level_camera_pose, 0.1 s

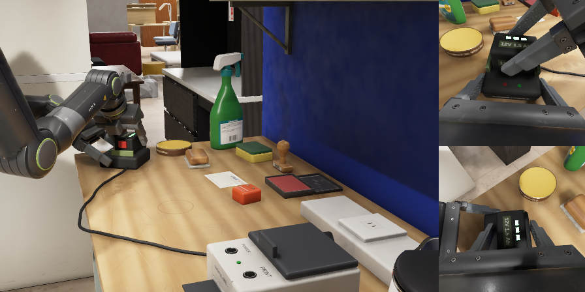R -237 348 1295, 15 79 60, 97 0 -24, 68. L -277 391 1301, 81 55 -20, -24 0 -97, 100. Camera 1264, 0 27 96, 100 1 0
R441587574515579560597500476068 L431598575581555480476500403100

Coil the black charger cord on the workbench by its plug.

R441587573515579560597500476068 L431598575581555480476500403085
